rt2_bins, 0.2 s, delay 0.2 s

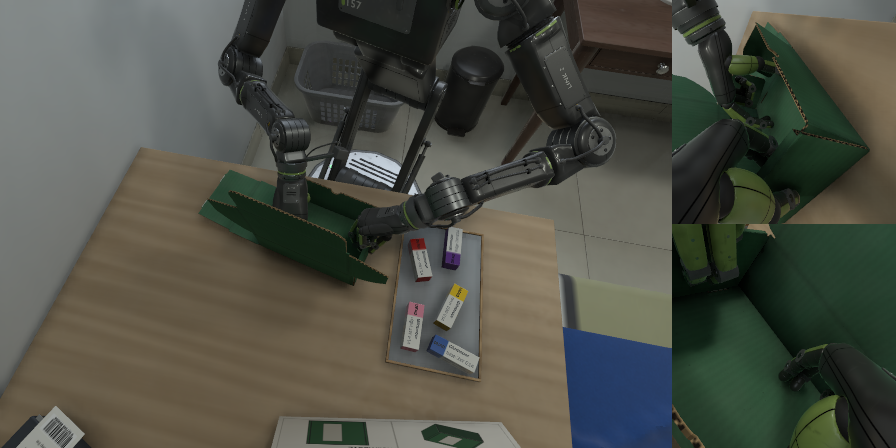R 461 22 17, 0 0 -100, 89 45 1, 73, tips 14 1 125, 23 91 126, 6 89 125, -10 41 65, -21 40 58. L 446 189 49, 38 2 -92, -10 99 -2, 3, tips 14 -40 124, 23 -59 123, 7 -59 123, -10 -44 56, -22 -42 51. Base. Camera 778 271 798, -41 -20 -89, -48 88 2

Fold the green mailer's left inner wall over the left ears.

0 127 128 129 128 128 128 61 128 128 128 128 128 128 128 128 128 128 128 128 128 128 128 128 127 122 129 128 129 255 127 135 132 128 125 129 128 125 129 128 128 128 128 128 128 128 128 128
